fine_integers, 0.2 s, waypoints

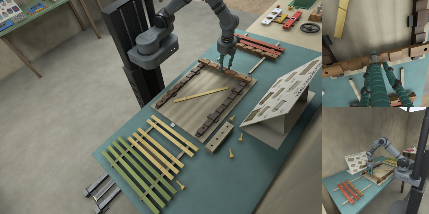R 444 240 42, 0 -1 -100, -86 -51 1, 43. Base. Camera 898 -564 869, -53 33 -78, 70 69 -18
44390,24040,4221,27226,-15549,-10,4342,0,0,0

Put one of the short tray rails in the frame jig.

44362,23985,3281,27231,-15554,3,3364,-1,14,0
